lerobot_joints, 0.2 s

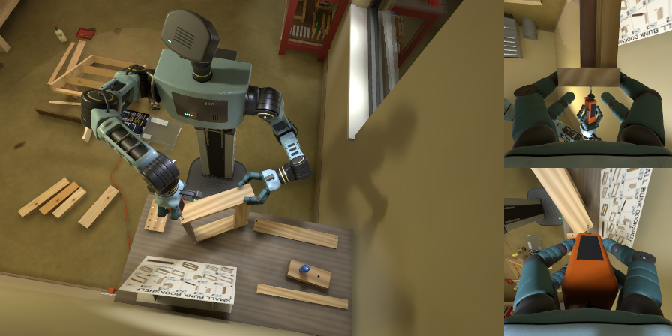R joints 124 5 -100 61 -58 100 -123, 489 4 583, 3 0 -100, 100 -1 3, 34, tips 19 -23 130, 19 27 130, -19 24 130, -19 -25 131. L joints -16 19 34 138 95 -88 -136, 365 209 430, 45 -83 -34, 88 48 0, 60, tips 19 39 131, 19 -37 131, -19 -29 130, -19 29 130. Torso joints 891. Base. Camera 717 200 1441, -41 2 -91, -14 99 8
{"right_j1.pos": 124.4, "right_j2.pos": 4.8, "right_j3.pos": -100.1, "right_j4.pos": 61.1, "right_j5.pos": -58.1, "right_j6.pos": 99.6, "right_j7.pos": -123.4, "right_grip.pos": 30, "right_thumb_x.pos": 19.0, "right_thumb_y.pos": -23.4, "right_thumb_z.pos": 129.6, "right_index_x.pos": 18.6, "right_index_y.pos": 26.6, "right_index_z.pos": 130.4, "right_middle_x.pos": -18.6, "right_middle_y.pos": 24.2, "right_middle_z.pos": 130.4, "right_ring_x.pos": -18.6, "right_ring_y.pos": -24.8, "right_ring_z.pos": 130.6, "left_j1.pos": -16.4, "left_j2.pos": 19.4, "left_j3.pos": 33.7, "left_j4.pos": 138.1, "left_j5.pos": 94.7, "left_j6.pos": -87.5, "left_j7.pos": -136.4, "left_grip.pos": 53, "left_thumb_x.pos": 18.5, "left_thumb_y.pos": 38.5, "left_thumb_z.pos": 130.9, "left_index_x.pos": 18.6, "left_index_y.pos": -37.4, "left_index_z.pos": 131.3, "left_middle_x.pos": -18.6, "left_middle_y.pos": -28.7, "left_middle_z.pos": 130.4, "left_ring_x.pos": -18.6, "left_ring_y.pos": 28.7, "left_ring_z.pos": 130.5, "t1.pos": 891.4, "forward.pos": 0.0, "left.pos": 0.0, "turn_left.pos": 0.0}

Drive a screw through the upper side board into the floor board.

{"right_j1.pos": 123.2, "right_j2.pos": 4.6, "right_j3.pos": -100.8, "right_j4.pos": 61.3, "right_j5.pos": -58.3, "right_j6.pos": 98.8, "right_j7.pos": -123.1, "right_grip.pos": 17, "right_thumb_x.pos": 18.1, "right_thumb_y.pos": 16.3, "right_thumb_z.pos": 105.2, "right_index_x.pos": 18.6, "right_index_y.pos": -29.6, "right_index_z.pos": 84.5, "right_middle_x.pos": -18.6, "right_middle_y.pos": -29.9, "right_middle_z.pos": 85.4, "right_ring_x.pos": -18.6, "right_ring_y.pos": 30.1, "right_ring_z.pos": 84.5, "left_j1.pos": -16.0, "left_j2.pos": 19.7, "left_j3.pos": 33.6, "left_j4.pos": 137.9, "left_j5.pos": 94.7, "left_j6.pos": -87.5, "left_j7.pos": -136.0, "left_grip.pos": 40, "left_thumb_x.pos": 18.5, "left_thumb_y.pos": 34.3, "left_thumb_z.pos": 130.6, "left_index_x.pos": 18.6, "left_index_y.pos": -34.9, "left_index_z.pos": 130.3, "left_middle_x.pos": -18.6, "left_middle_y.pos": -30.7, "left_middle_z.pos": 130.6, "left_ring_x.pos": -18.6, "left_ring_y.pos": 30.4, "left_ring_z.pos": 130.0, "t1.pos": 890.3, "forward.pos": -0.1, "left.pos": 0.0, "turn_left.pos": 0.0}
